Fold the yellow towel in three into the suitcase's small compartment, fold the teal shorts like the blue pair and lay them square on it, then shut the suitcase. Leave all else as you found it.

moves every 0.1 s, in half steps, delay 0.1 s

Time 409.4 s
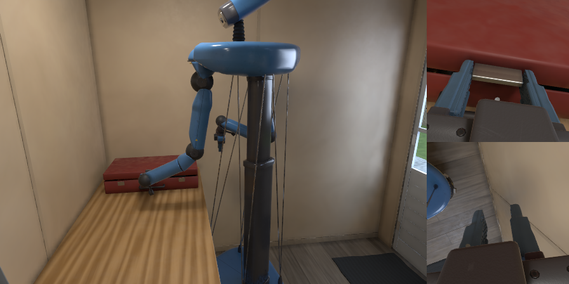C516 R511649720497594535491465593032e585613672 L400671661491527596600500510060e474615605

L496506506
L496506506
L496506506
L496506506
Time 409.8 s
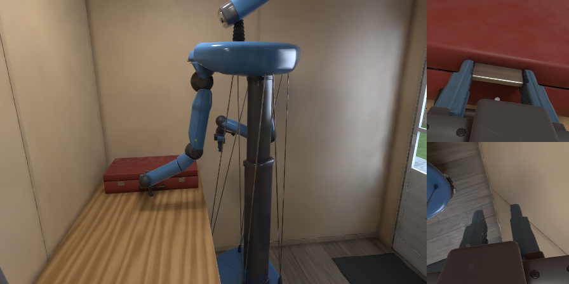C516 R511649720497594535491465593032e585613672 L400673661491527596600500510060e473614605

L496506506
L496506508
L496508508
L496510508
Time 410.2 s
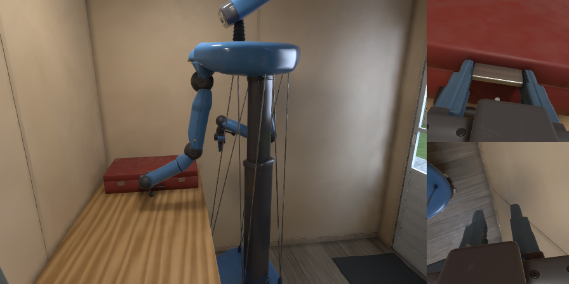C516 R511649720497594535491465593032e585613672 L400674661491527596600500510060e472614605

L497502503500500500500
L496502506
hold
hold
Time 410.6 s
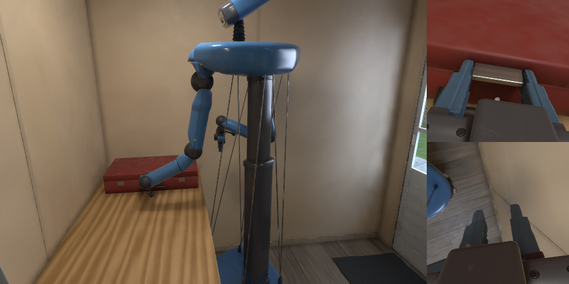C516 R511649720497594535491465593032e585613672 L400674661491527596600500510060e472614605

hold
hold
L498502501
hold
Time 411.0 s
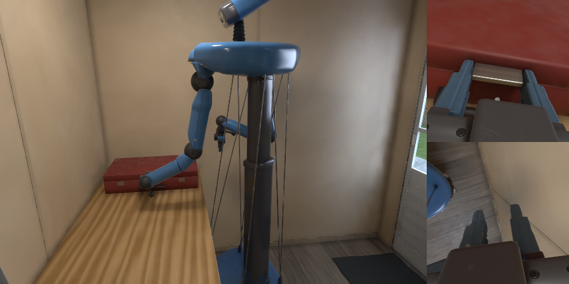C516 R511649720497594535491465593032e585613672 L400674661491527596600500510060e472614605

hold
hold
R500500500500500500540 L499502503500500500534
R498500501500500500540
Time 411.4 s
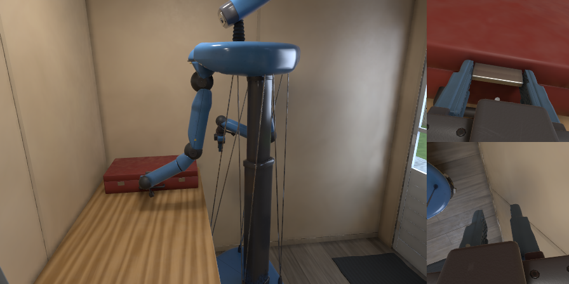C516 R511649720497594535491465593032e585613672 L400674661491527596600500510060e472614605

R498500501500500500540
R498500501500500500540
R500500500500500500540
R500498500500500500537
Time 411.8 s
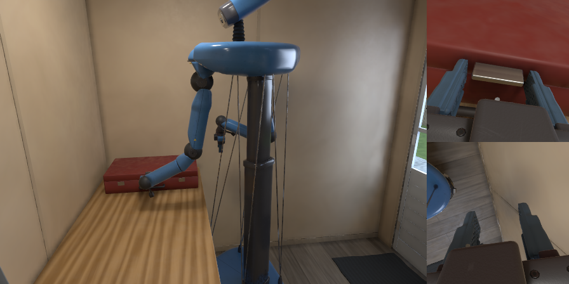C516 R510649721497594535491465593064e585613672 L400674661491527596600500510087e472614605

L500498500
hold
hold
hold
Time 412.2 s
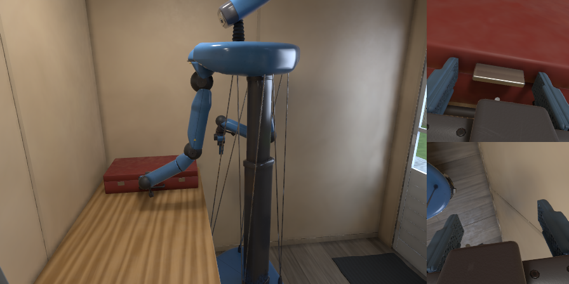C516 R511649720497594535491465593094e585613672 L400674661491527596600500510094e472614605

hold
L501498491500502500500
L501494479498502501500
L502484461
L506476448
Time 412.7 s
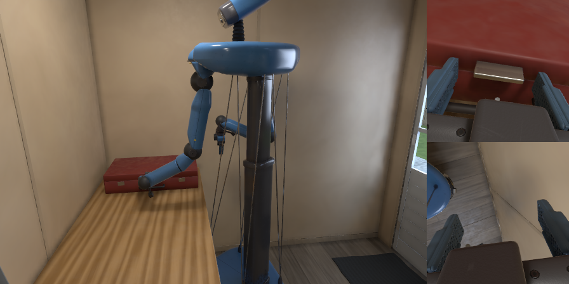C516 R510649721497594534491465593094e585613672 L400673658491528596600500509094e473614605

L504470448496500499500
L502466455491500499500
L498460461485500499500
R500500500 L495456466476502497500
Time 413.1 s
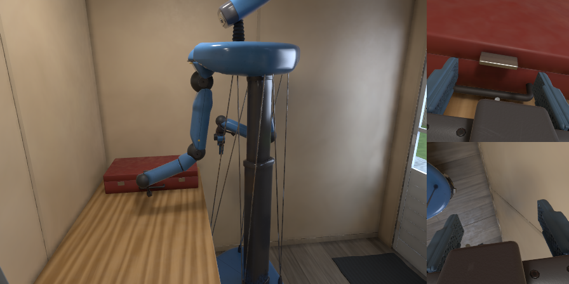C516 R511649720497594535491465593094e585613672 L400666646491533594600500509094e479615604

L494450470474502498500
L495444472474500498500
L496440474474500498500
L493434477474502498500
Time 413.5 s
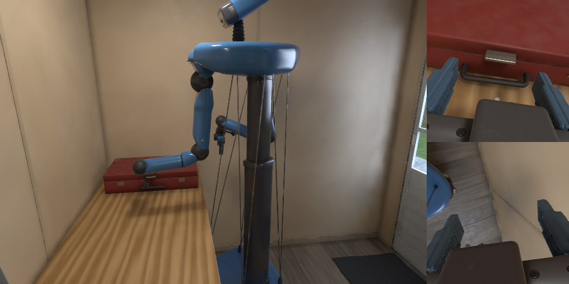C516 R511649720497594535491465593094e585613672 L399654640492551586600500509094e482615605

L492430482474502498500
L491430486476500497500
L493442492482500497500
R500500500 L494458496487502500500
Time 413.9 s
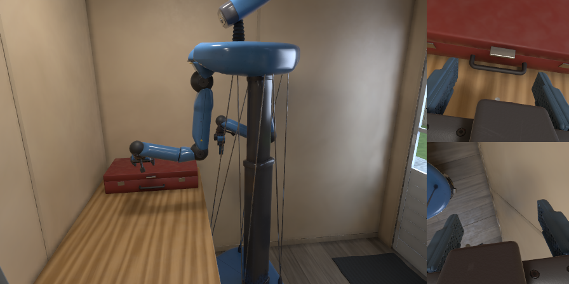C516 R511649720497594535491465593094e585613672 L398639636493567574600500509094e478615604

L497476497494502500500
hold
L500498500500500500500
hold
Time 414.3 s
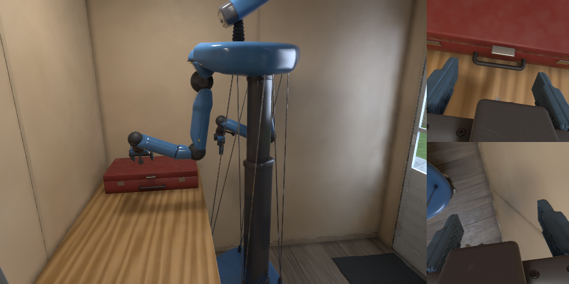C516 R511649720497594535491465593094e585613672 L397635635494570571600500508094e477615604

hold
hold
hold
hold
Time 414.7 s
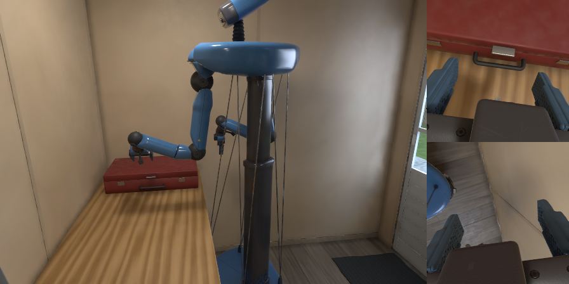C516 R511649720497594535491465593094e585613672 L397635635494570571600500508094e477615604

hold
hold
hold
hold
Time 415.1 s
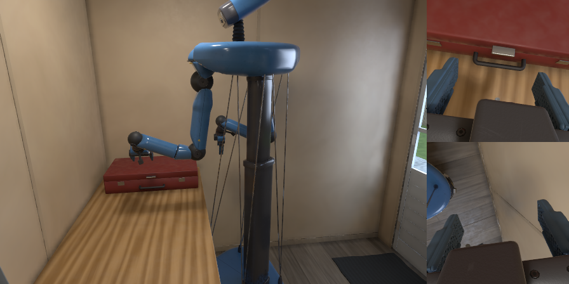C516 R511649720497594535491465593094e585613672 L397635635494570571600500508094e477615604

done
